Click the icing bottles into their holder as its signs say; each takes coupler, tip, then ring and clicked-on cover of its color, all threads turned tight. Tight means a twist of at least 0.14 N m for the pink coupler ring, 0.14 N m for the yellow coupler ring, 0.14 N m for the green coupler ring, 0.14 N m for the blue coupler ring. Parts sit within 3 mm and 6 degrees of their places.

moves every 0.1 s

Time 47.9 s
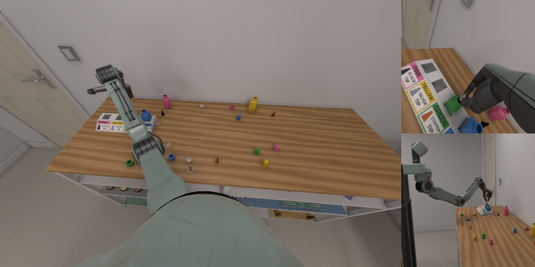C550 R392619404500600500464500593000t519543648i521571650m508554576r487551567e450606318 E505550

R501506499
R501507500
R501508500
R500507500
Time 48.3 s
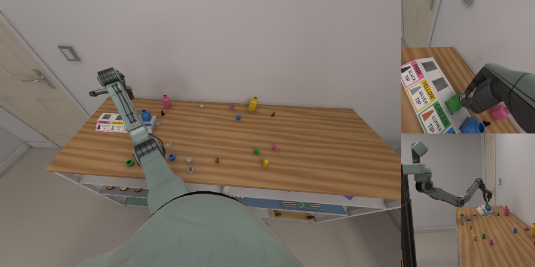C550 R392621404499600500464500593000t520543648i521570649m508554576r487551567e450607317 E505550

R501507500500500499500
R501507501
hold
hold
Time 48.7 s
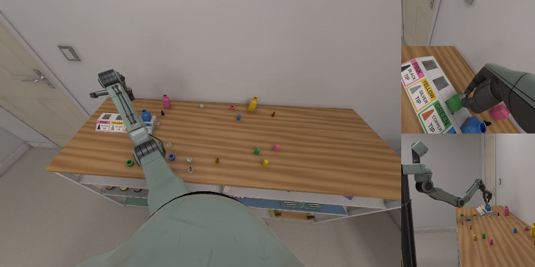C550 R392622404500600500464500593001t520543649i521570649m508554576r487551567e450608317 E505550

Rt501507498i501494499r500501500
R500500500t500502499i500498499r500501500
Rt500499500i500500499r500499500
Ri500501500r500499500
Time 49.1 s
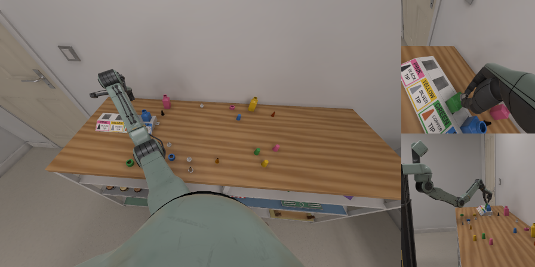C550 R392622404500600500464500593002t520542649i521571649m508554576r487551567e450608317 E505550

Rt500499500
Rt500499500i500501500
Rt500497500i499503500
R501499500t500492500i499508500m500498503r500499503
